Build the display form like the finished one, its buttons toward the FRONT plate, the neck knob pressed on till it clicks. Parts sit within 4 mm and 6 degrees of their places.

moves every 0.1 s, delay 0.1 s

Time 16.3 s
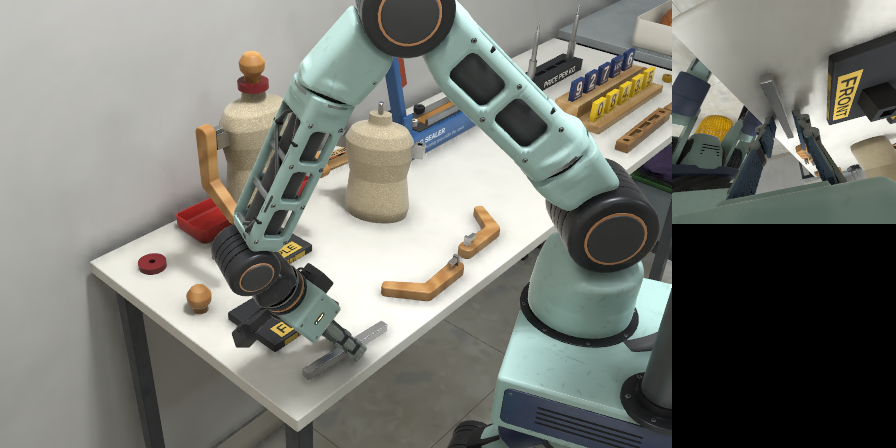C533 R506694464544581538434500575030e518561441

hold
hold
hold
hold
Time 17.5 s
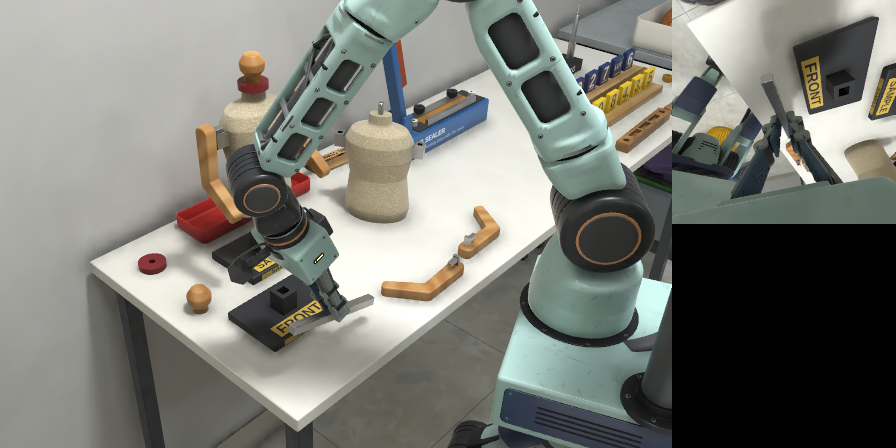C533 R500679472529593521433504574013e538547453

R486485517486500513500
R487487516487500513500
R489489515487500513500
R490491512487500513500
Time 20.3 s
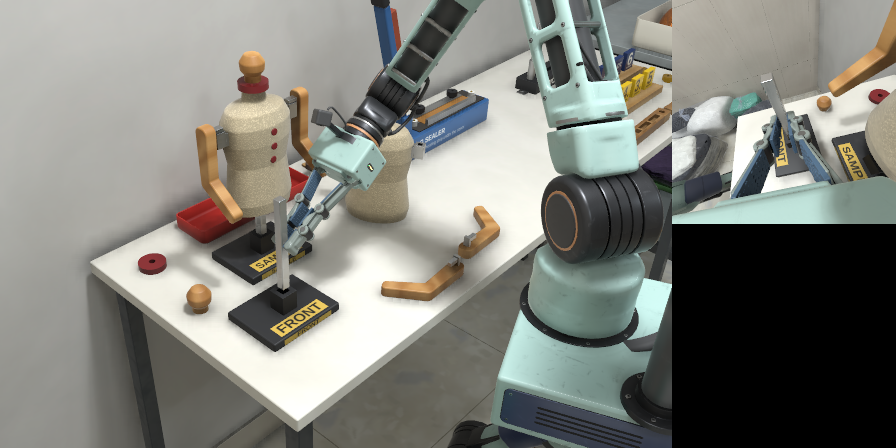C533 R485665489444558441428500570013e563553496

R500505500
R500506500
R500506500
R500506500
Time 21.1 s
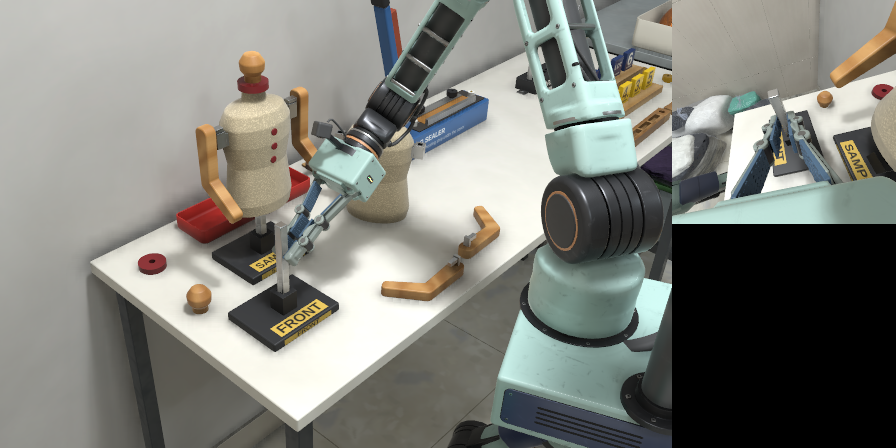C533 R485670489443558441428500570013e562557500

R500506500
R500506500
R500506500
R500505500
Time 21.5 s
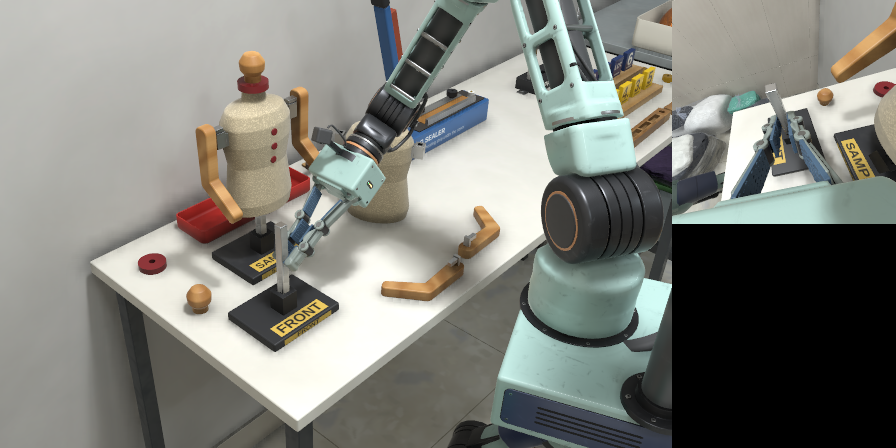C533 R485672489443558441428500570013e561558501

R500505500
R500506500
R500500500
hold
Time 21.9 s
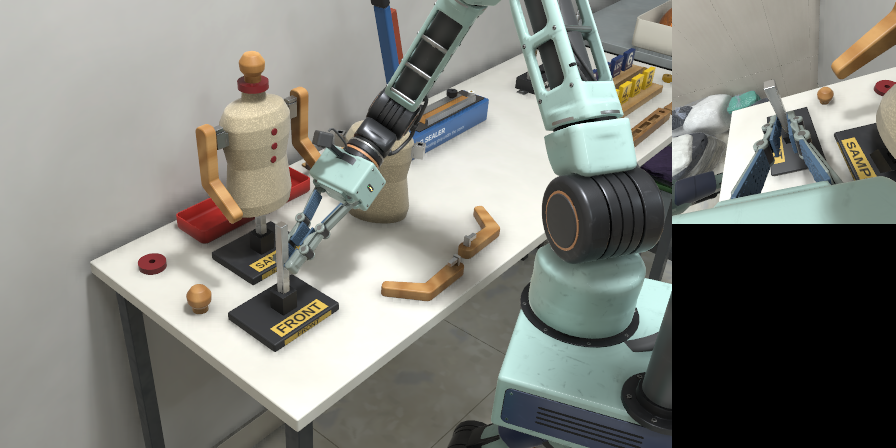C533 R485674489443557441428500570013e561559502

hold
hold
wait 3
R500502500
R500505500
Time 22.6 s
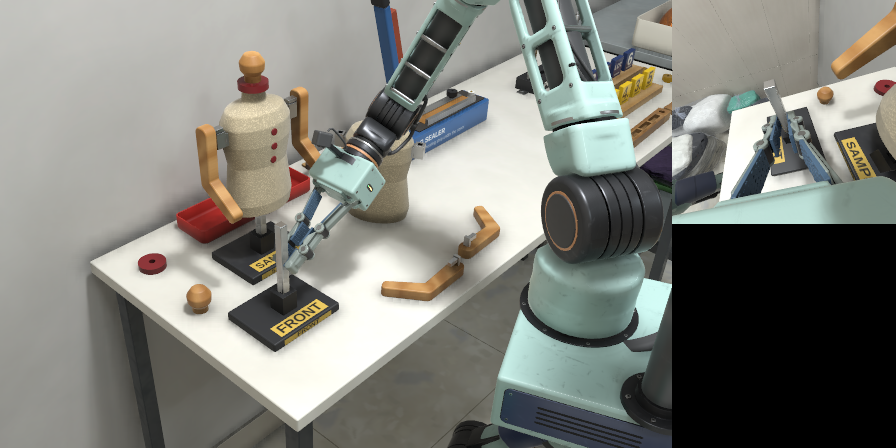C533 R485673489443558441428500570013e561558502

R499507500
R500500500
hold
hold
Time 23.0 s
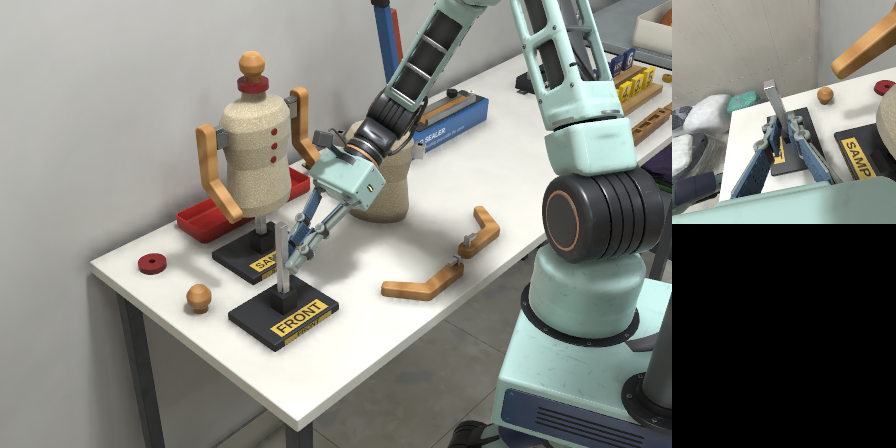C533 R485674489443558441428500570013e561559502

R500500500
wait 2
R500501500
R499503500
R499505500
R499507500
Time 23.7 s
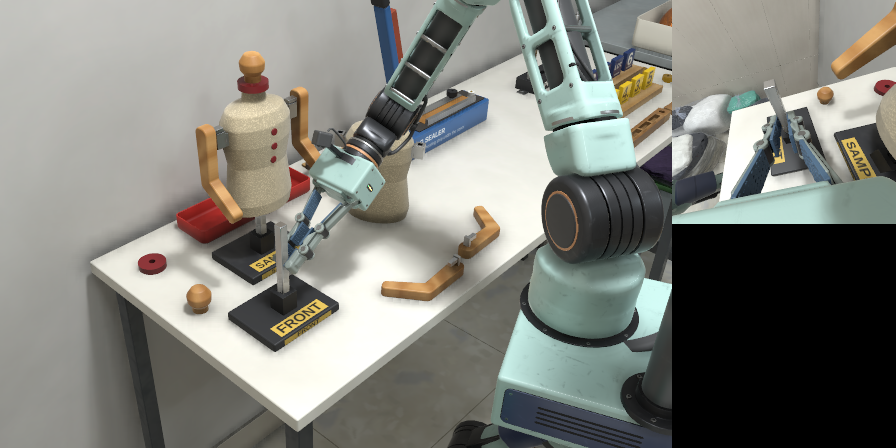C533 R485673489443558441428500570013e561559502

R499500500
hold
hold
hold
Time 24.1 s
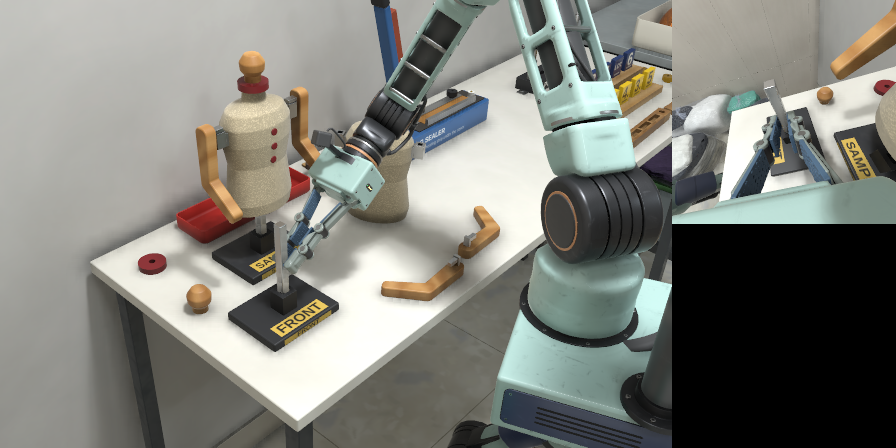C533 R485673489443558441428501570013e561559502

hold
hold
R500501500500500500524
hold
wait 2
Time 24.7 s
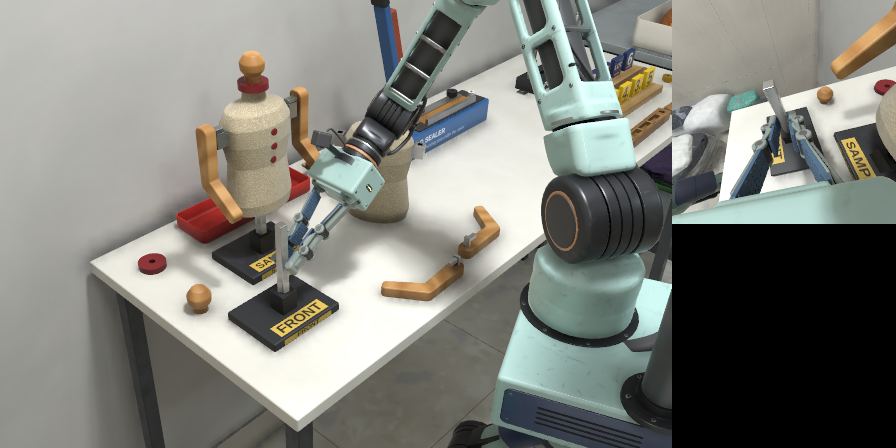C533 R485674489443558441428501570021e561559502

hold
hold
hold
hold
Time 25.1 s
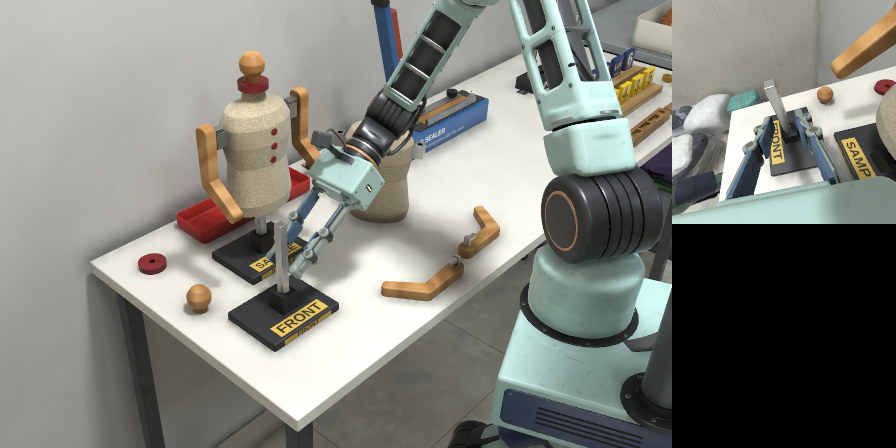C533 R485674489443558441428501570037e561559502

hold
hold
hold
hold
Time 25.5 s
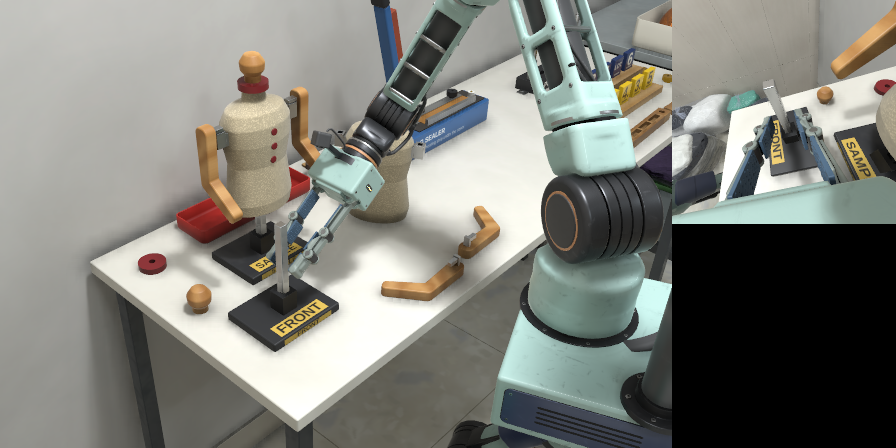C533 R485674489443558441428501570037e561559502

hold
hold
hold
R505489506500500500535
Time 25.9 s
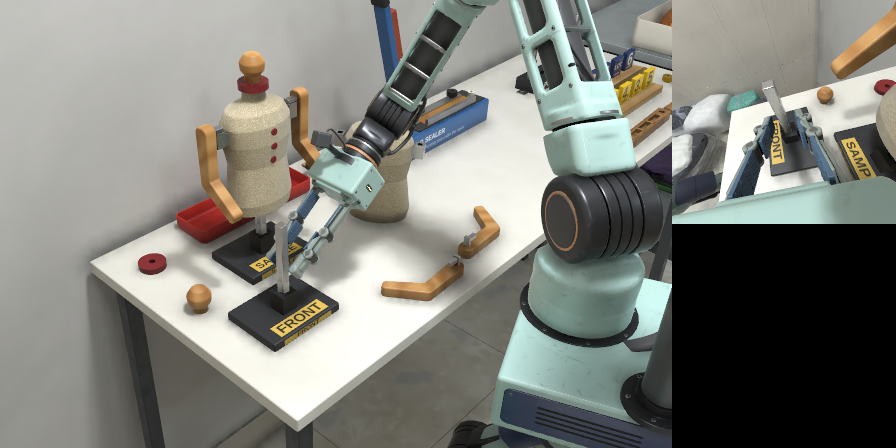C533 R485674489443558441428501570037e561559502

R511479513
R518471520502500498500
R522468526503500496500
R524468531505500494500
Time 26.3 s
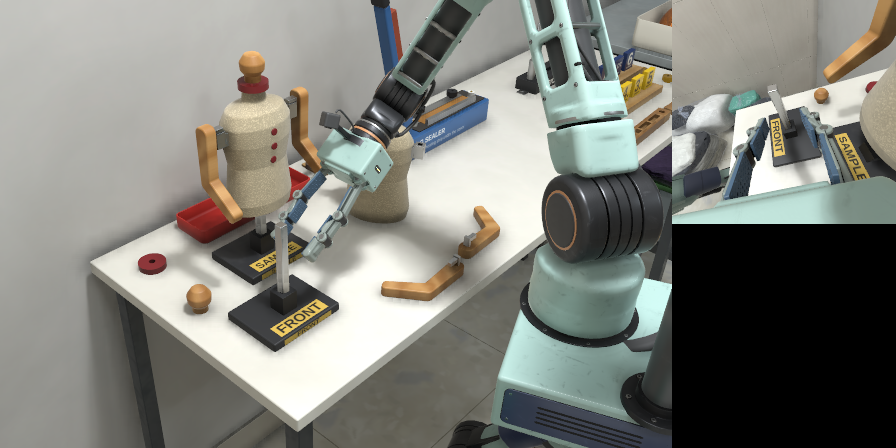C533 R489666494444559442428501570064e564554497

R525472534506500492500
R525476536507500491500
R524480539508499490500
R524484542510499489500
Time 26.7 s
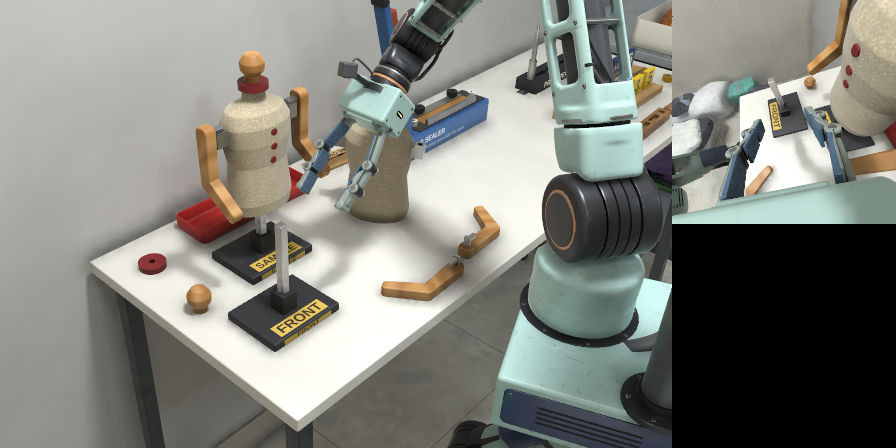C533 R500653509451570448429502570072e568547488

R522488544511500488500
R520490546512500488500
R518491548512500488500
R516489547512500488500
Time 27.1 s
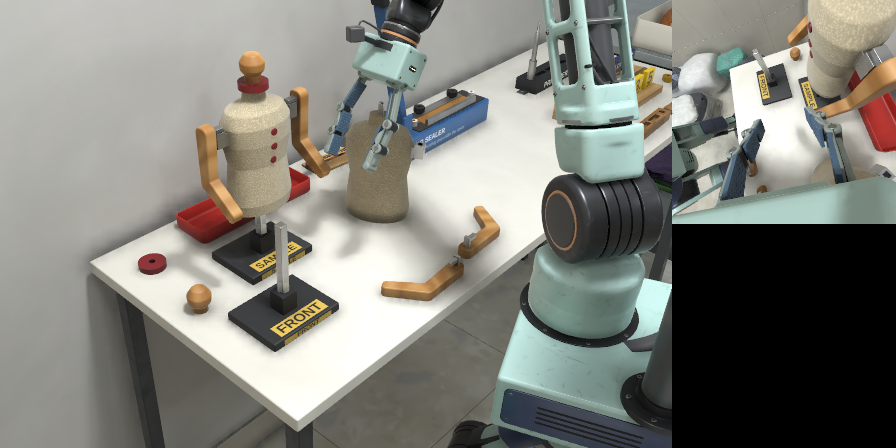C533 R510647528464585461429503570072e568546486

R515485546512500489500
R515482544512500490500
R515481543512500491500
R513485539511500492500
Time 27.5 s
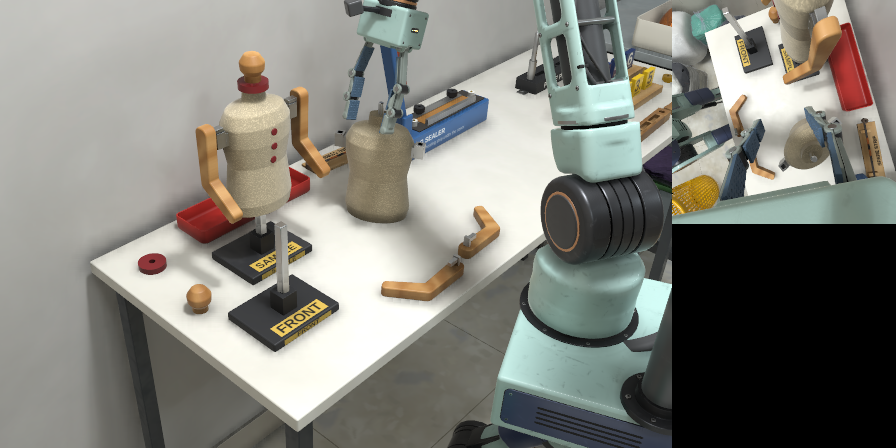C533 R518639550481596479430502571072e565548488

R510493532509500493500
R506505521506500495500
R503512510
R501509503
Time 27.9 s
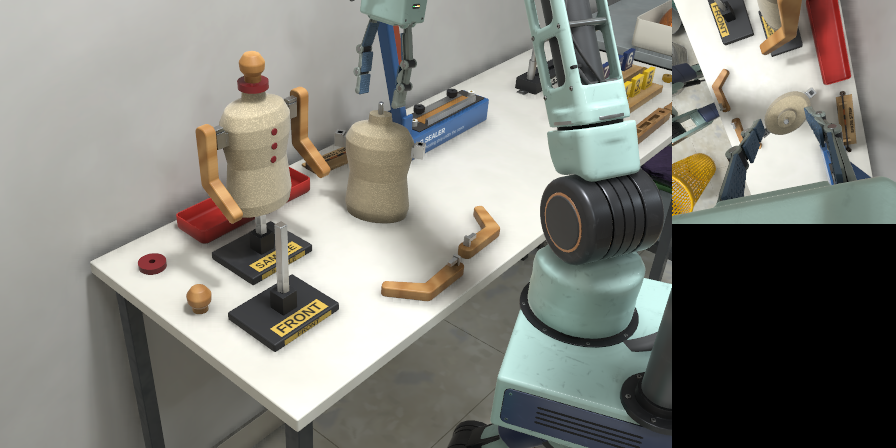C533 R522638562490599489430500571072e563550491

hold
R500500500501500500500
hold
hold
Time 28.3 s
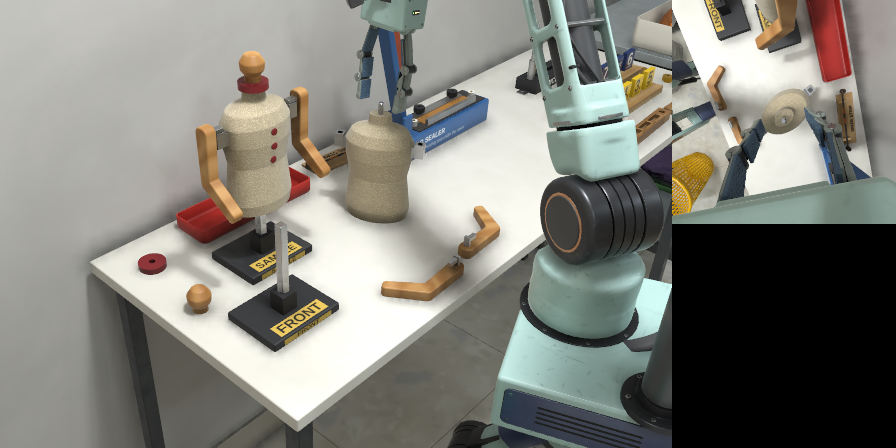C533 R522640563490599490430500571072e563550491

R499508498
R499516497
R499519498
R499516499
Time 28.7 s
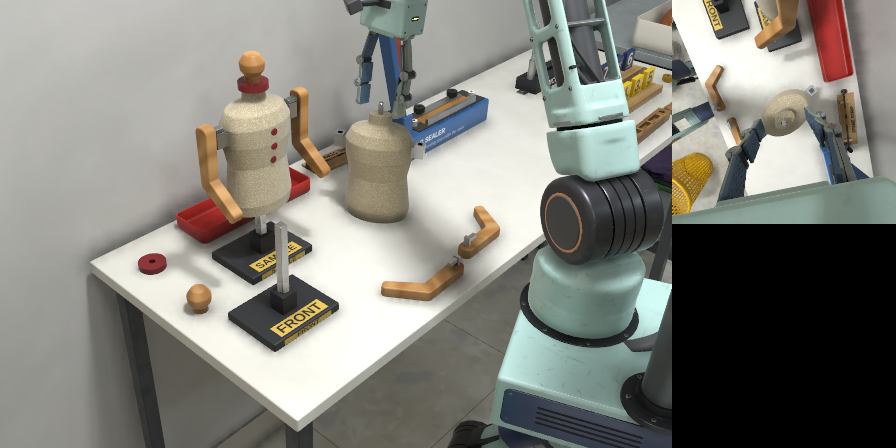C533 R522644562490599490430500571072e562551492

R499510499
hold
hold
hold
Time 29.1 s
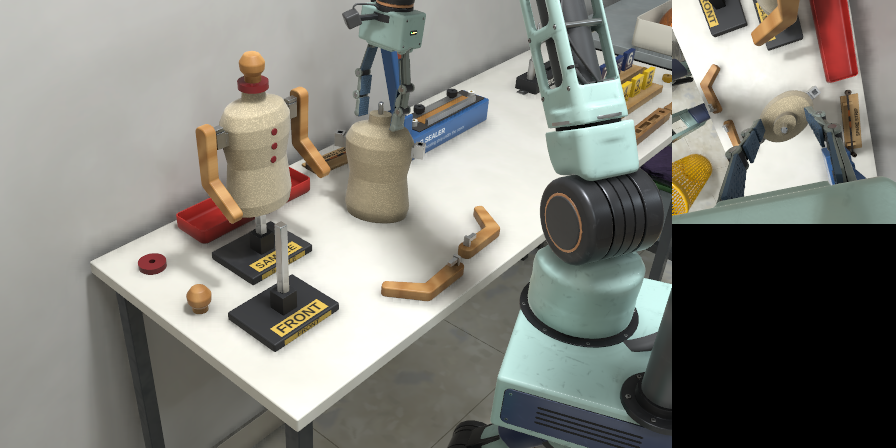C533 R521647562490599490430500571072e562551492

R500500500500500500460
R500500500500500500460
R500500500500500500460
R500500500500500500460
R500500500500500500460
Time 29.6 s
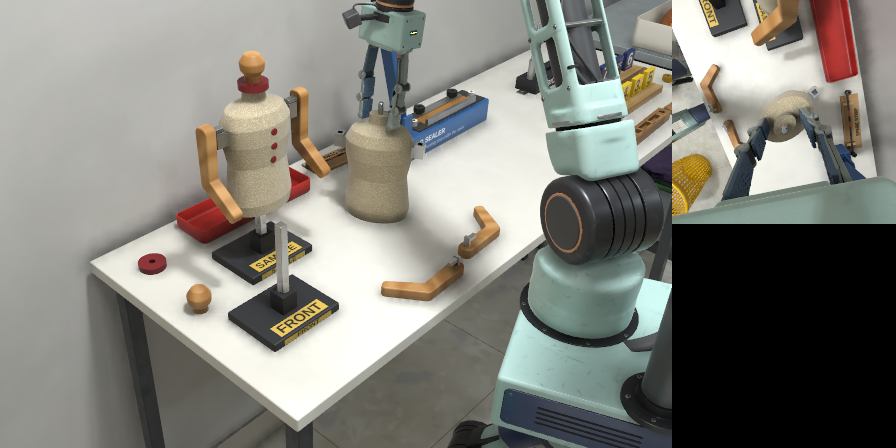C533 R521647562490599490430500571048e562551492

R500500500500500500490
R500500500500500500490
R500500500500500500490
hold
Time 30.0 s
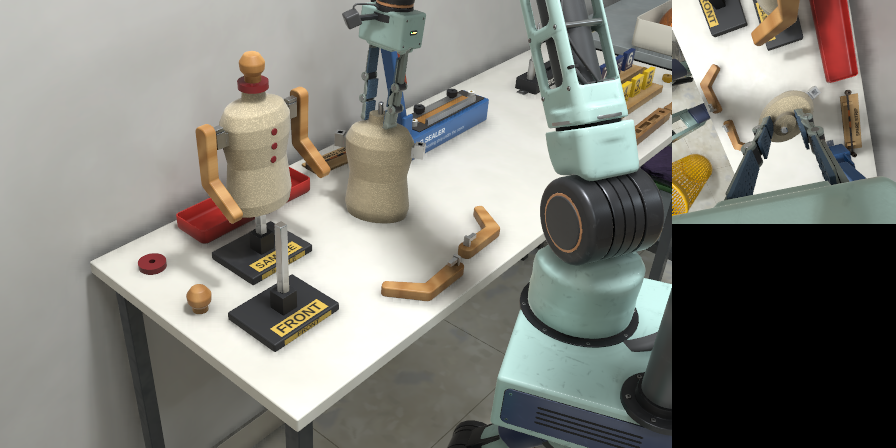C533 R521647562490599490430500571040e562551492

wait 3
R500486497500502500500
R500473493500504500500
R500466487500510500500
R500467483500516500500
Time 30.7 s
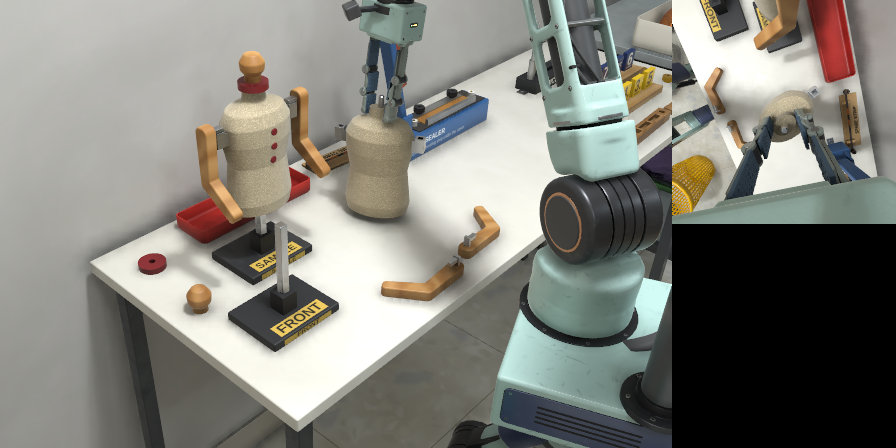C533 R521642560489599490432500573040e563549490

R499471481500519500500
R498474480500519500500
R498476480500519500500
R498475479500519500500
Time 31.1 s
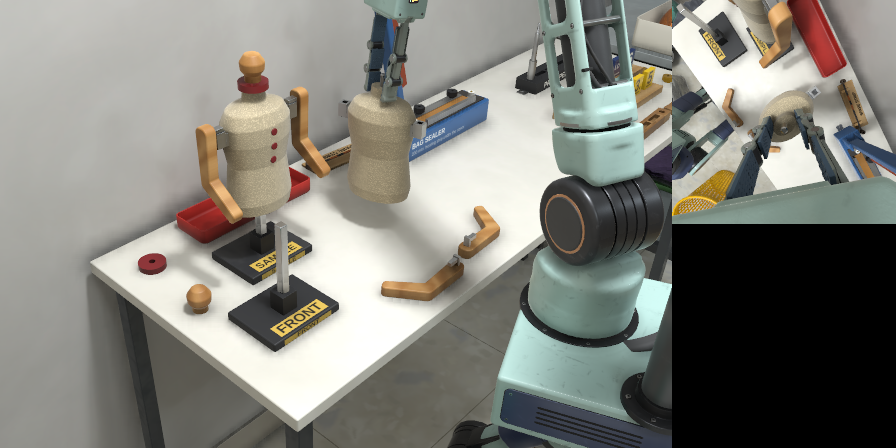C533 R521628551487599494457500590040e566542476

R497476479500519500500
R496477480500518500500
R495478481500518500500
R494478482499519500500
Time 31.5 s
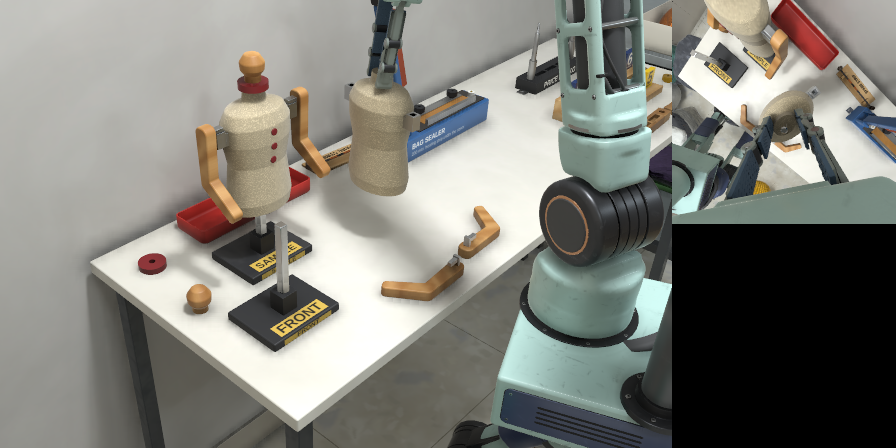C533 R519618542486599498484499599040e570538465

R492479482499519500500
R491479483500519500500
R490481482500519500500
R489482482500519500500
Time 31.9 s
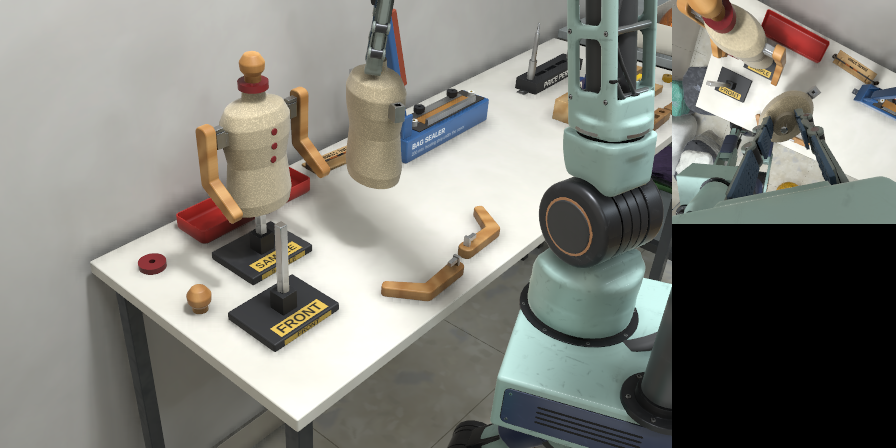C533 R516610535486599502509500600040e572537460

R487482481500519500500
R485483480500519500500
R483485479500519501500
R482487477500519501500
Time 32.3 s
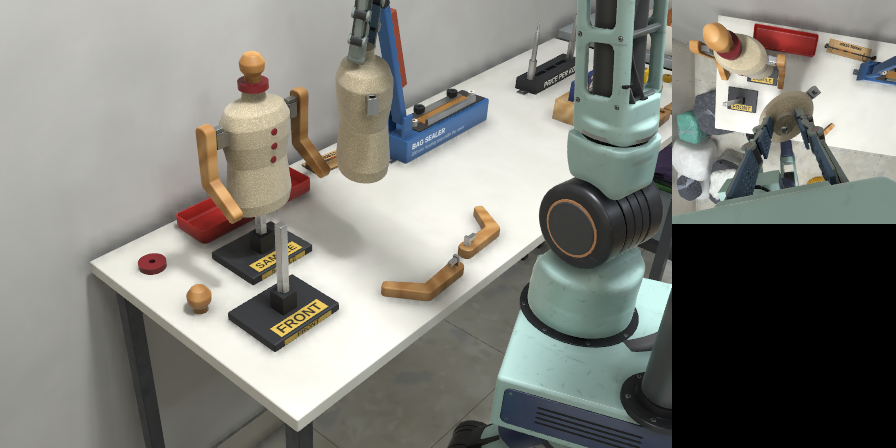C533 R511603527488599505537499593040e573536454

R481488474500519500500
R478489471499519500500
R476490469499519501500
R476492468500519501500
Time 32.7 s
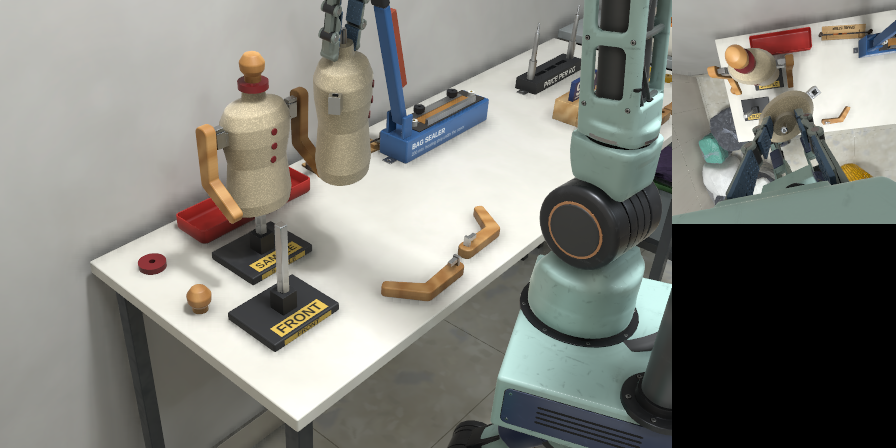C533 R503598516490599509562499578040e574536451

R476494466500519500500
R475496465499520501500
R476499468499520501500
R478502469499519501500
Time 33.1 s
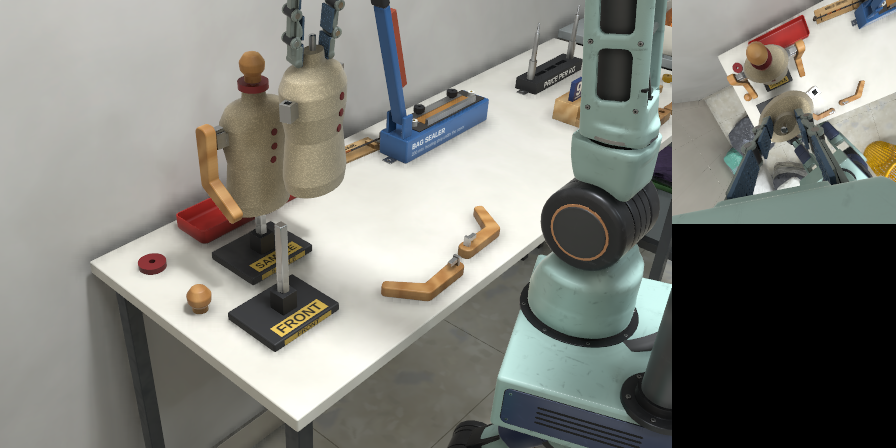C533 R491595500493599511584500554040e572536450

R480506472500516500500
R482509474500513500500
R488513483499508500500
R493514490
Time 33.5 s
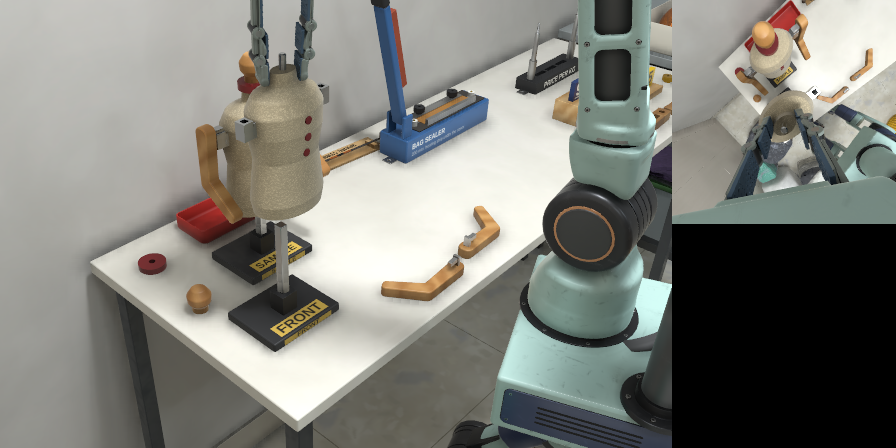C533 R483598489496599513593499536040e568536451

R498509496
R500503499500500501500
R500499500
hold
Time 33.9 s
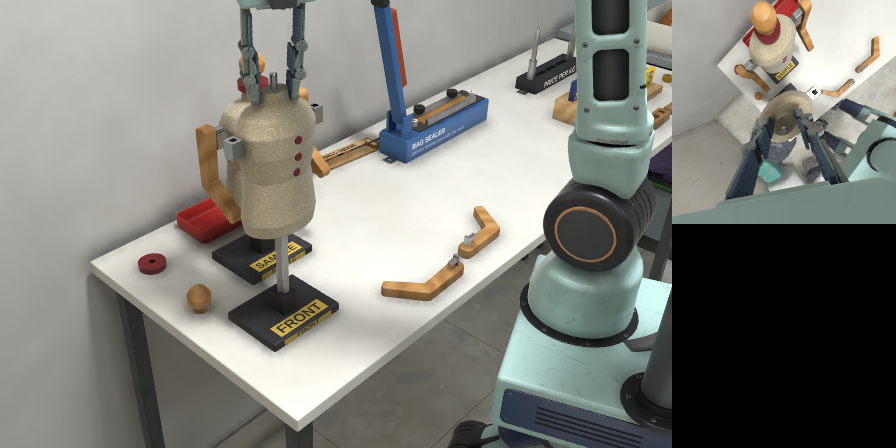C533 R481602487495599512594501533040e568536451

hold
R501501500
R502503501
R502504501
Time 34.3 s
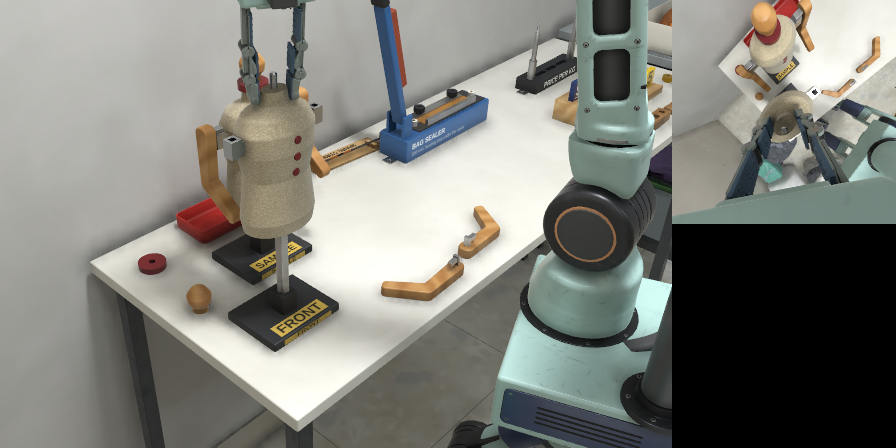C533 R481603487495599512594501533040e568536450

R501504500
R500504500
R500504500
R500505500
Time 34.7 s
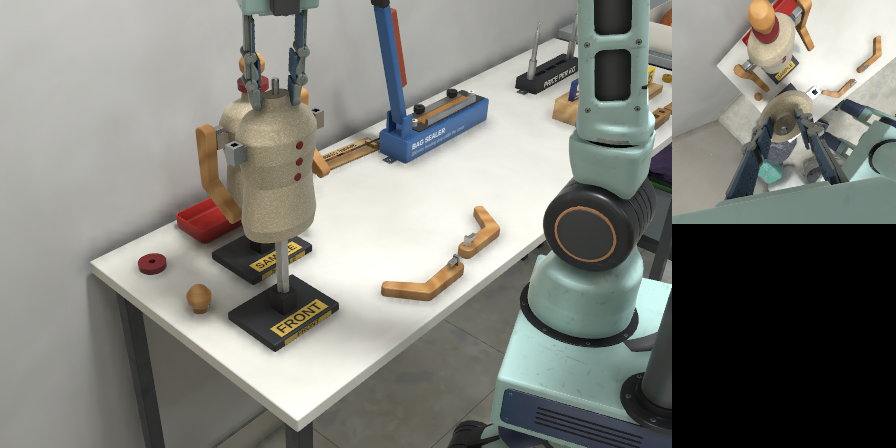C533 R482605487495599512594501533040e568536450

R501504500
R501504499
R500504500
R500505500
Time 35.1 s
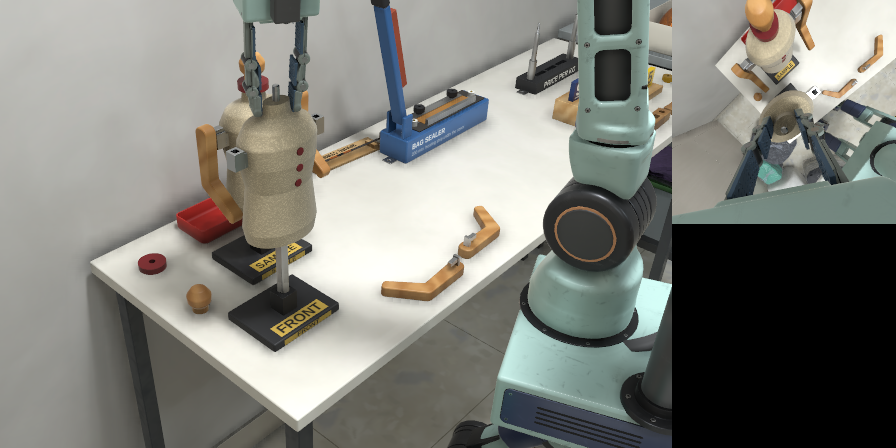C533 R482607487495599512594501533040e569536450

R500505500
R500504500
R500504500
R500504500
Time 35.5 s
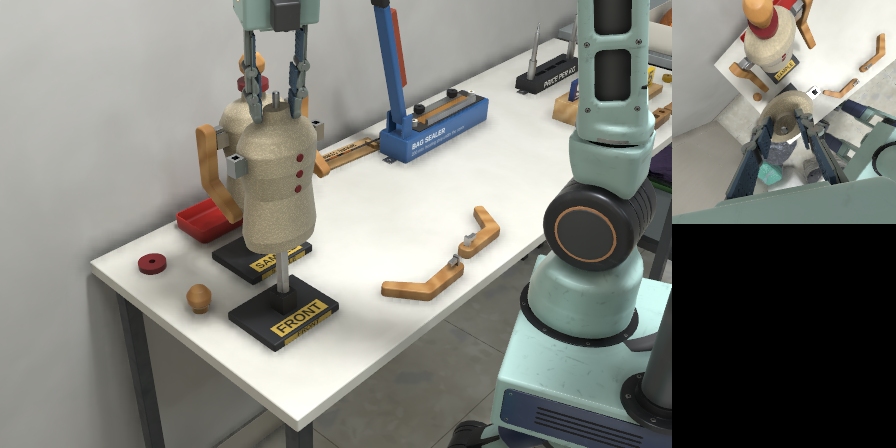C533 R482610487495599512594501533040e568536450

R500504500
R500504500
R501505500
R501505499
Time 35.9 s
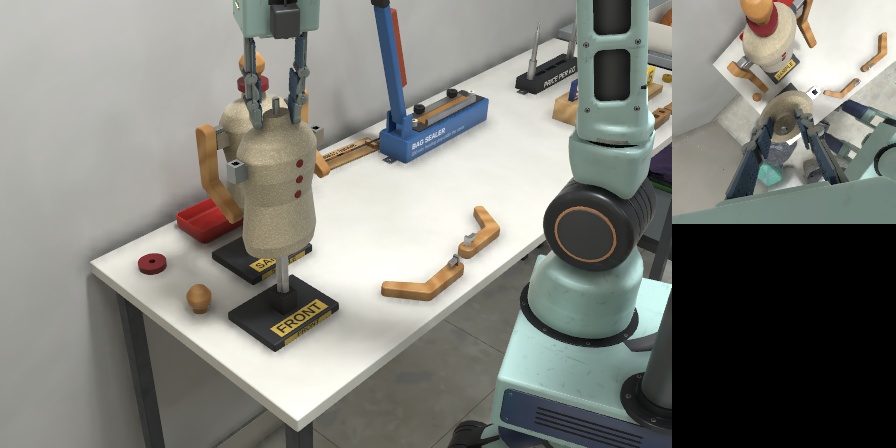C533 R482612487495599512594501533040e568536450

R500504499
R500504500
R500504500
R500504500
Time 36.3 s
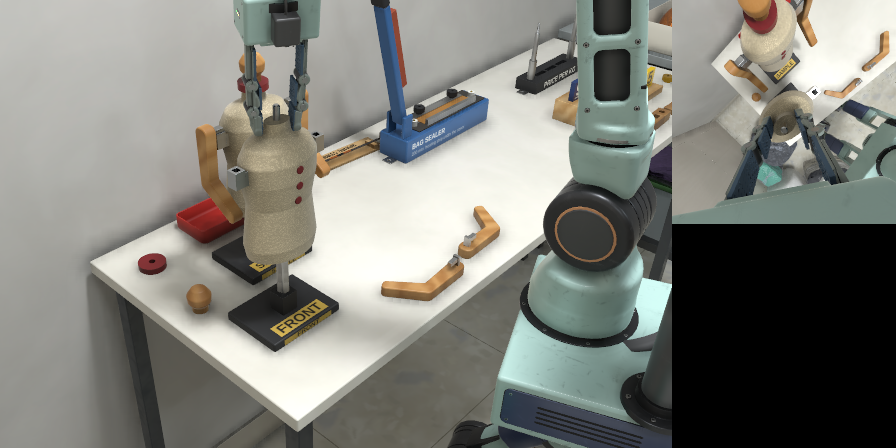C533 R482614487495599512594501533040e568536451

R500504500
R500504500
R500505500
R500505500
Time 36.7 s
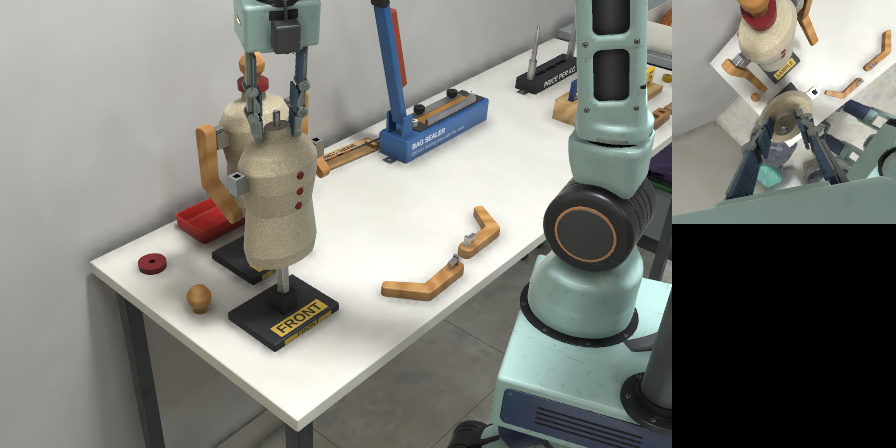C533 R482616487495599512594501533040e568536451

R500504500
R501504500
R501504500
R500502500
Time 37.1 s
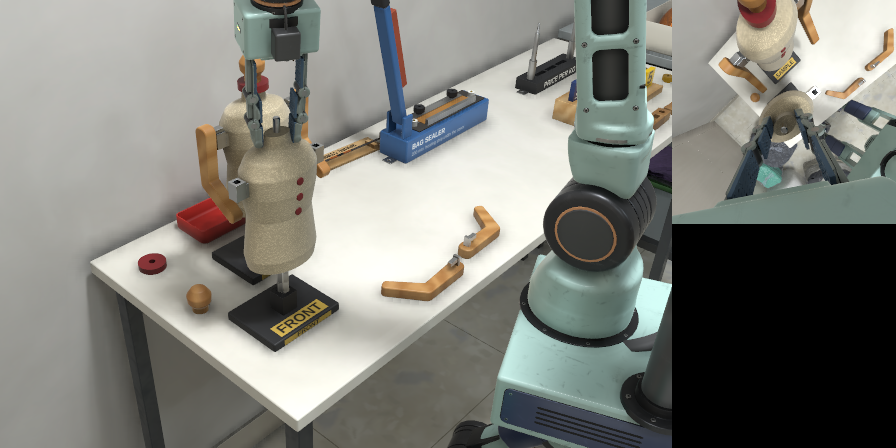C533 R482619487495599512594501533040e568536451

hold
hold
hold
R500500500500500500516
hold
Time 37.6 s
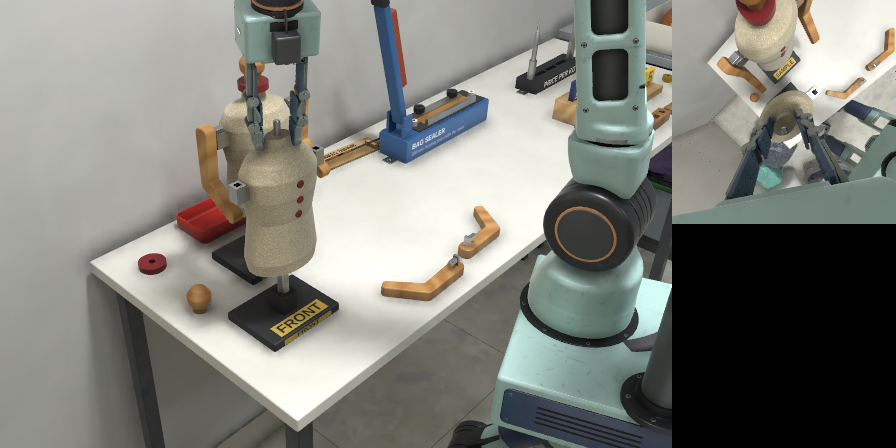C533 R482619487495599512594501533040e567536451

hold
hold
hold
hold
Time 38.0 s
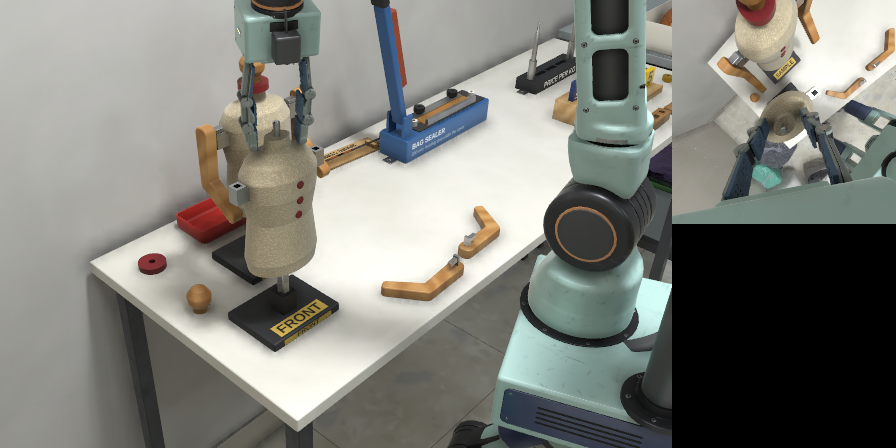C533 R482619487495599512594501533056e567536451

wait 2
R502488497500499498500
R503477494500496497500
R504479491499491494500
R506487491498487491500
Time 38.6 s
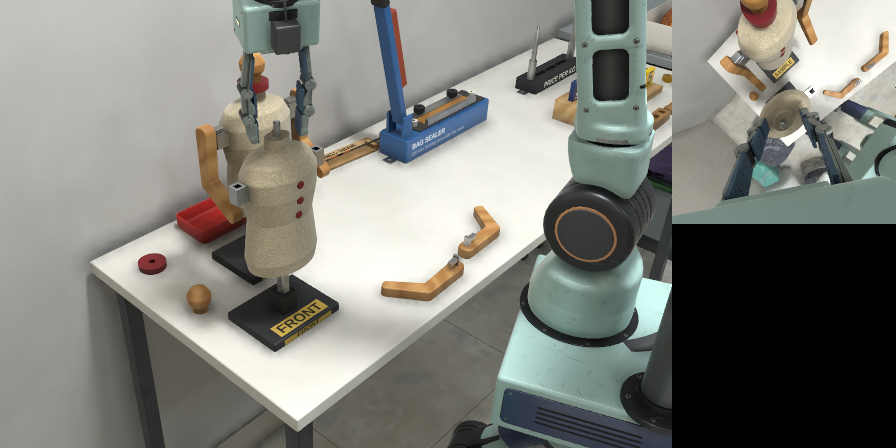C533 R483615486497599512594498535056e568536451

R507495491498485489500
R509498490498485489500
R511502490498485489500
R513505491498485489500
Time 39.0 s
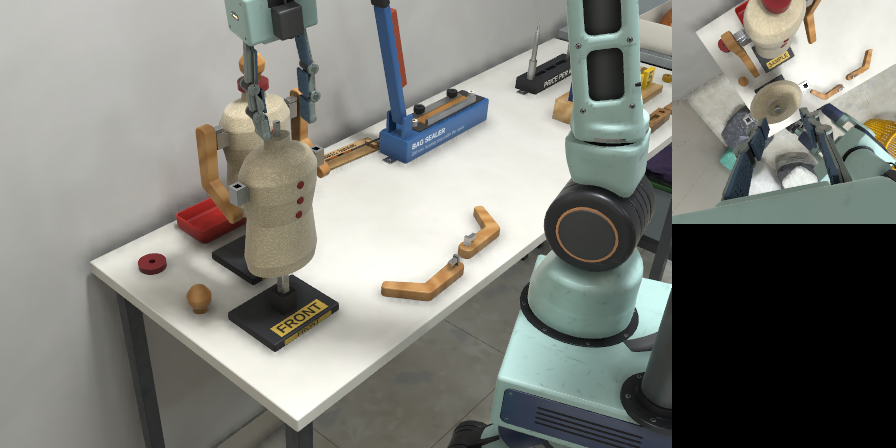C533 R486611481511599510581486557056e563537452

R516509490498485489500
R518512490497485489500
R521515490497485489500
R524518491498485489500
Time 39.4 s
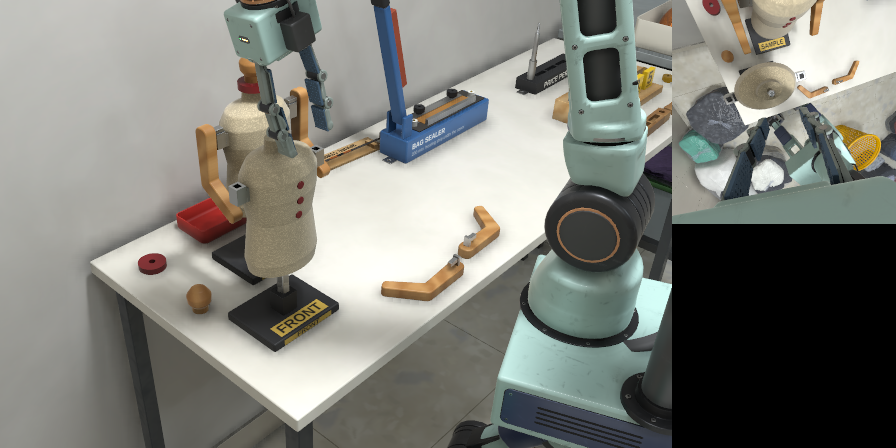C533 R493615477524596511563476574056e562537452

R527522492498485489500
R528524493498485489500
R530526494498485490500
R533528495497485490500
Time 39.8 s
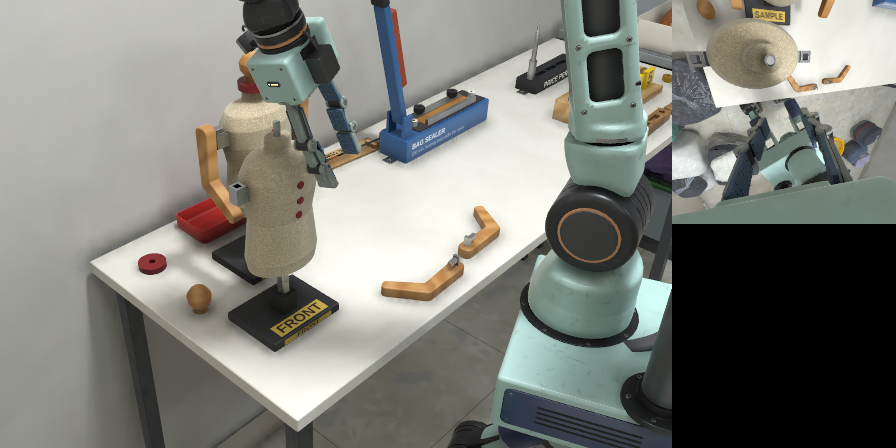C533 R504624474535592514543470585056e563537451

R533530498497485489500
R533531501498485489500
R533532503498485490500
R533532505498485490500
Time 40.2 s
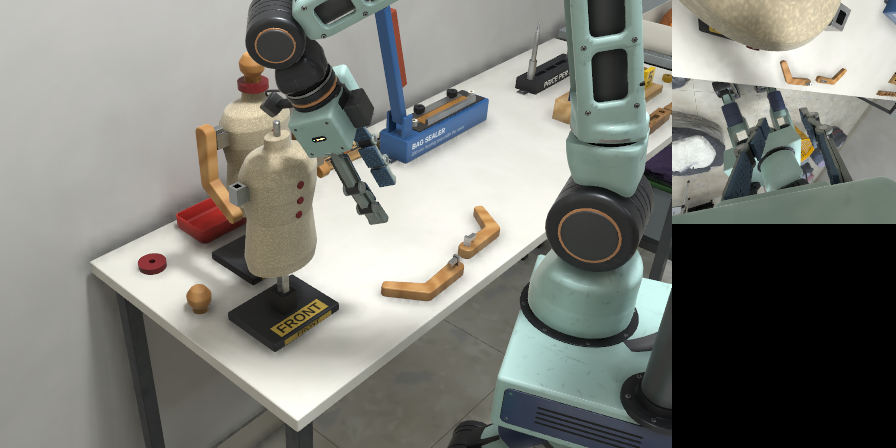C533 R518637473546586521517469594056e564537450

R532533509497485489500
R530532513497485489500
R528531518497485490500
R527530521498485490500e483506515
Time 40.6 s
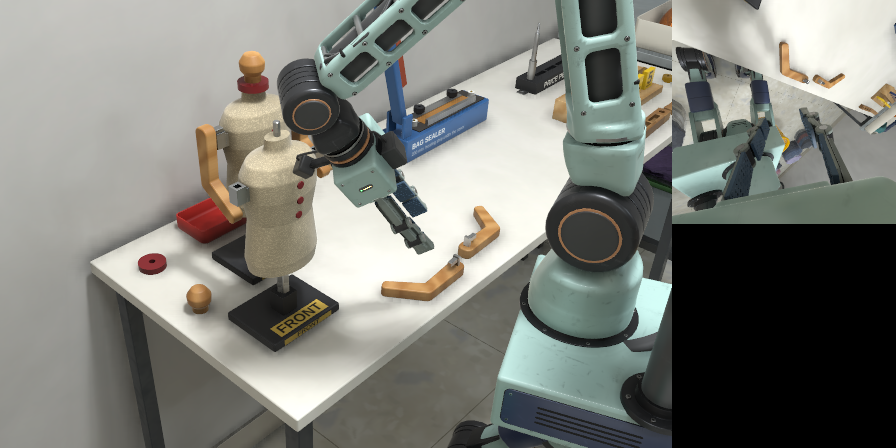C533 R532651477553579529490472595056e560538452

R523528526498485490500
R521528530497485490500
R518526532498485490500
R516525535498485490500
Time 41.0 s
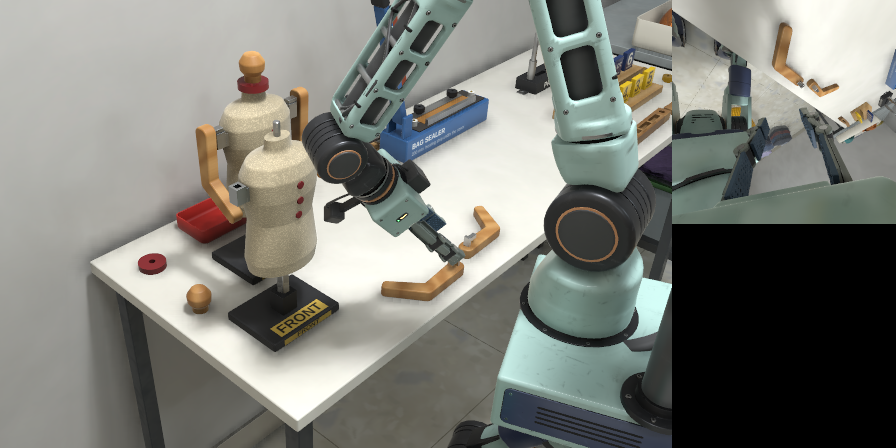C533 R543664488558572539465479591056e552541460

R513523537498485490500
R512521537498485490500
R511521538498484490500
R510522538498485491500
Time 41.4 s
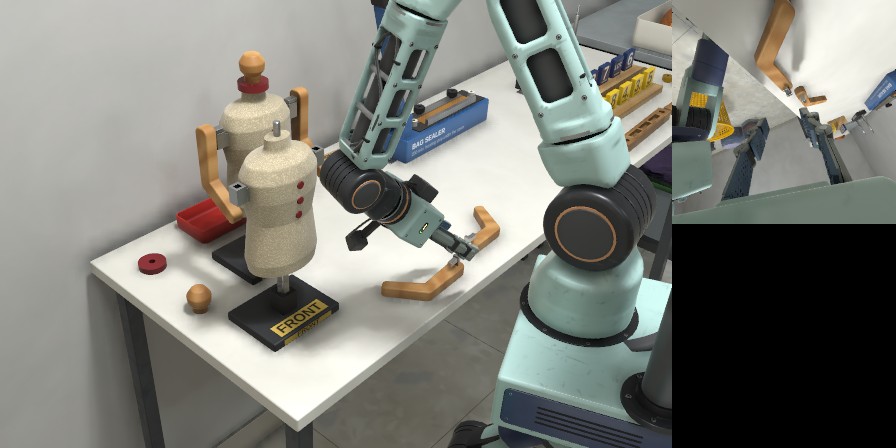C533 R550676505559563550440492580056e538550472

R509522535498488493500
R509520531499491495500
R507517523e492515518
R506513515e495512515
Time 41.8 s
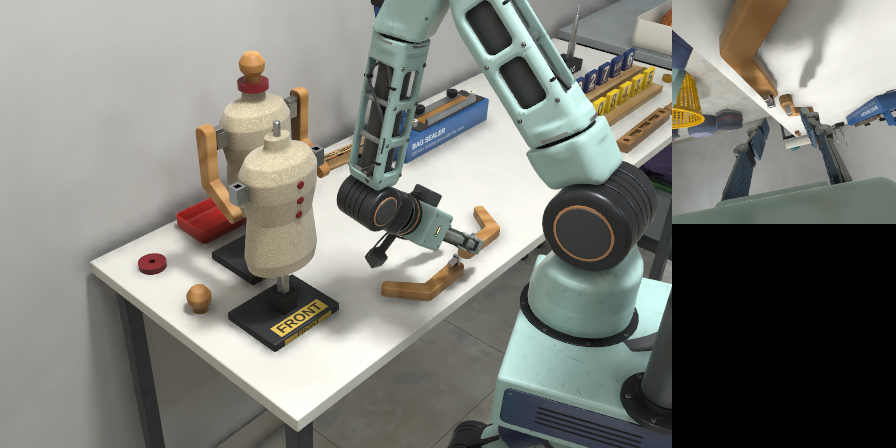C533 R554684518557559557429501570056e533557479

R503507508
hold
hold
hold
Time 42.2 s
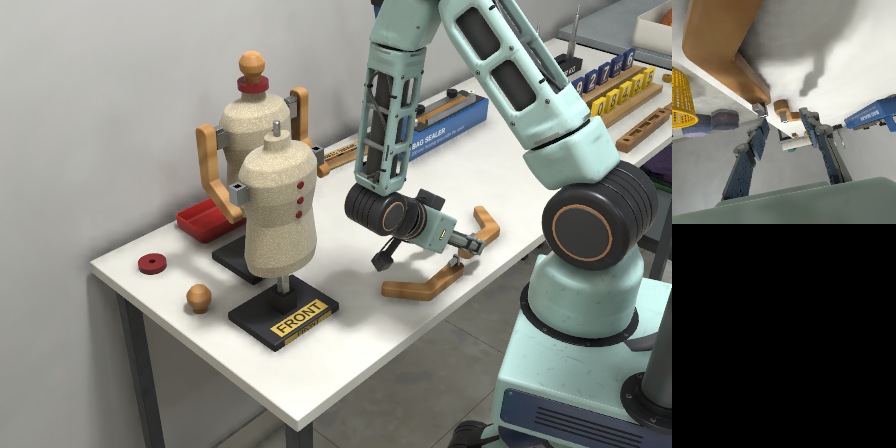C533 R556688522556559558428500569056e531560483

R504507504500499500496
R508513508
R509515509
R507513507
